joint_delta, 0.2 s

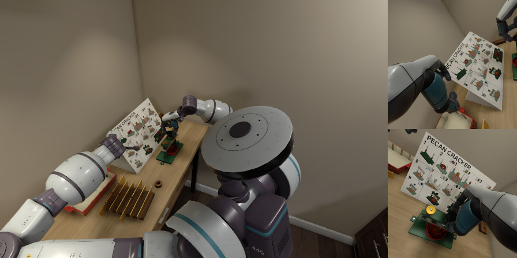R joints 78 58 -43 119 61 -79 30, 693 -251 177, 0 0 -100, 95 32 0, 18, tips 21 32 153, 23 86 154, 9 54 87. L joints 119 52 -92 123 43 -56 59, 730 80 233, 33 -7 -94, -84 43 -32, 23, tips 24 -28 133, 25 -89 136, 9 -54 93. Torso joints 453. Base. Camera -61 406 1011, 51 -59 -63, -73 -68 6

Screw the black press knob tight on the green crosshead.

R502492497511458466576485t502516496i502486497m500500496 L500499500500500500500499t500500500i500499500m500500500 B500500500
